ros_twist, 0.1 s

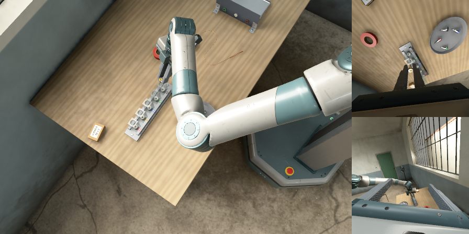R 600 -95 1379, 3 100 -7, 94 -5 -35, 128. L 573 435 939, 9 37 -92, -97 23 0, 17. Camera 159 733 2035, 24 -19 -95, -74 -67 -5

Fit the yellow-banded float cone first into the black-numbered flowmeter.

right_twist: {linear: {x: 0.000, y: 0.000, z: 0.000}, angular: {x: 0.00, y: 0.00, z: 0.00}}
right_gripper: {position: 0.128}
left_twist: {linear: {x: 0.007, y: -0.003, z: -0.036}, angular: {x: 0.00, y: 0.00, z: 0.00}}
left_gripper: {position: 0.000}
